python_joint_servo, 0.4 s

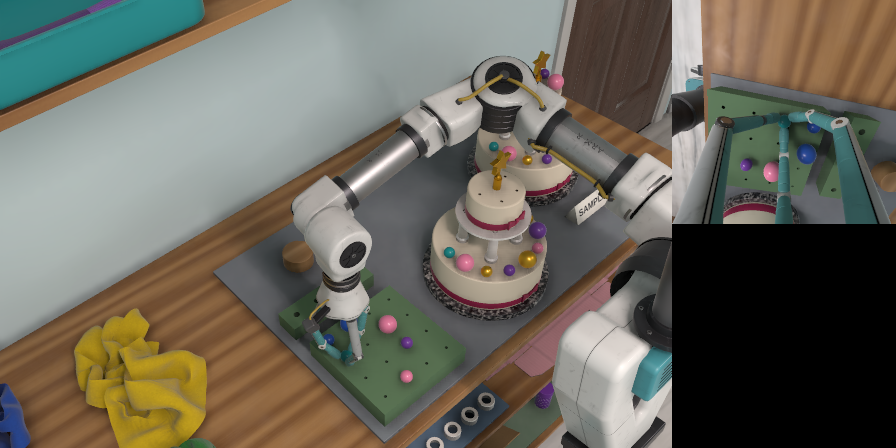R joints 109 0 -108 88 -74 73 -78, 420 173 67, 0 0 -100, 95 -32 0, 16, tips 0 -13 200, 12 7 200, -13 8 200. Torso joints 314. Camera -177 645 1158, 56 -44 -71, -65 -76 -4
arm.servo_j([1.900, 0.000, -1.881, 1.543, -1.288, 1.279, -1.357])
arm.gripper.move(0.016)
arm.move_thumb(0.000, -0.013, 0.200)
arm.move_index(0.012, 0.007, 0.200)
arm.move_middle(-0.013, 0.008, 0.200)
torso.move(0.314)

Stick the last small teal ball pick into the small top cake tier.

arm.servo_j([1.933, 0.010, -1.849, 1.544, -1.258, 1.316, -1.366])
arm.gripper.move(0.001)
arm.move_thumb(0.000, -0.008, 0.198)
arm.move_index(0.006, 0.004, 0.197)
arm.move_middle(-0.007, 0.004, 0.198)
